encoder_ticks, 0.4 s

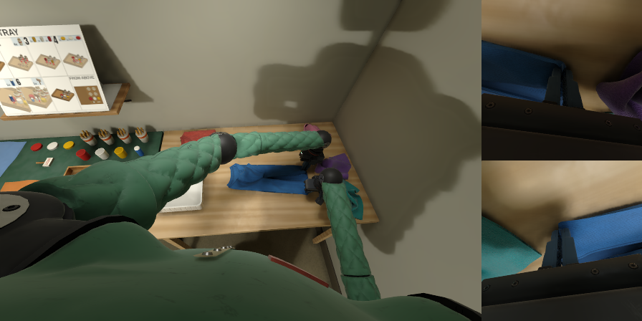R joints -4 17 -12 107 21 -88 6, 593 -232 796, 15 15 -98, -20 97 12, 4. L joints 52 -3 -83 55 60 -85 -111, 724 -207 797, -19 9 -98, 15 -98 -12, 6. Torso joints 932. Base. Camera 130 12 1678, 53 13 -84, 23 -97 0
2008,2237,1909,3262,2288,1042,2115,4,2638,2015,1102,2675,2732,1078,780,6,932,0,0,2048

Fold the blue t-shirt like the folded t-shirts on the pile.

2011,2237,1909,3294,2289,1010,2126,6,2653,2039,1097,2727,2750,1059,810,0,932,0,0,2048
